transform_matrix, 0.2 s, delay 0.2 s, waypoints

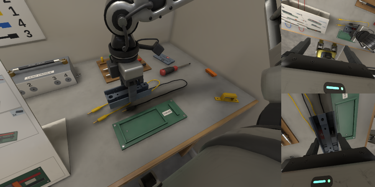R 359 -140 100, 1 1 -100, -100 6 -1, 58. L 334 69 394, 0 0 -100, 0 -100 0, 110. Base. Head -30 47. Camera 108 -41 374, 59 -34 -73, -50 -86 0
right matrix: -0.060 -0.998 0.006 0.359 -0.998 0.060 0.010 -0.140 -0.011 -0.006 -1.000 0.100; gripper: 0.058
left matrix: 1.000 0.002 0.001 0.334 0.002 -1.000 -0.002 0.069 0.001 0.002 -1.000 0.394; gripper: 0.110
base: 0.000 0.000 0.000
head: -0.528 0.822

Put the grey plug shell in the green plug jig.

right matrix: -0.046 -0.999 0.002 0.347 -0.999 0.046 0.000 -0.155 0.000 -0.002 -1.000 0.091; gripper: 0.048
left matrix: 1.000 0.002 0.001 0.335 0.002 -1.000 -0.001 0.070 0.001 0.001 -1.000 0.394
head: -0.523 0.807
